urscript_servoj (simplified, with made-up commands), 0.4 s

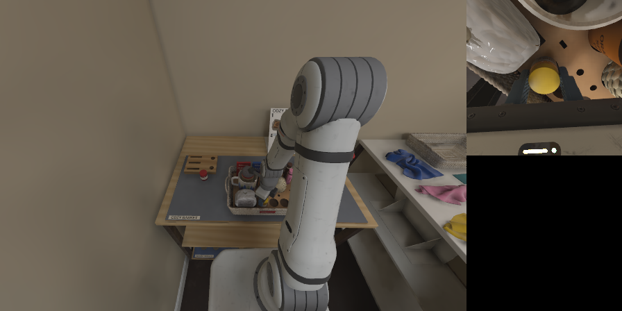R joints 1 19 143 -1 19 -50, 377 -7 87, -1 -1 -100, 77 -64 0, 41. Torso joints 553. Base. Camera 5 147 748, 71 -2 -70, -3 -100 0
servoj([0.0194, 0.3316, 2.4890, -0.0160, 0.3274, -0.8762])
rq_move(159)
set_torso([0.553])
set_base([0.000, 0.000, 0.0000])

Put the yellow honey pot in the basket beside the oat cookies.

servoj([0.0258, 0.3321, 2.4889, 0.0105, 0.3270, -0.9078])
rq_move(136)
set_base([0.000, 0.000, -0.0001])
